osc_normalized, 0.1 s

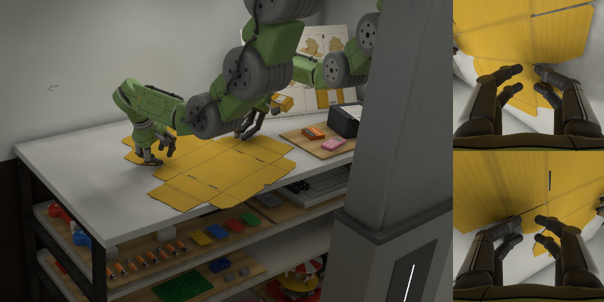R 590 -173 26, 13 50 -86, -8 87 49, 20, tips 18 -18 146, 18 18 146, -18 18 146, -18 -18 146. L 585 111 27, 20 -48 -85, -4 87 -50, 18, tips 18 16 146, 18 -17 146, -18 -17 147, -18 18 147. Base. Camera -690 957 826, 68 -58 -45, -62 -78 8

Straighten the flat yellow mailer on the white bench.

[-0.004, 0.001, -0.002, 0.001, 0.017, -0.012, 0.65, 0.000, 0.000, 0.000, 0.000, 0.000, 0.000, 0.000, 0.000, 0.000, 0.000, 0.000, 0.000, 0.044, 0.002, 0.000, -0.001, 0.000, -0.014, 0.70, 0.000, 0.000, 0.000, 0.000, 0.000, 0.000, 0.000, 0.000, 0.000, 0.000, 0.000, 0.000, 0.000, 0.000, 0.000]
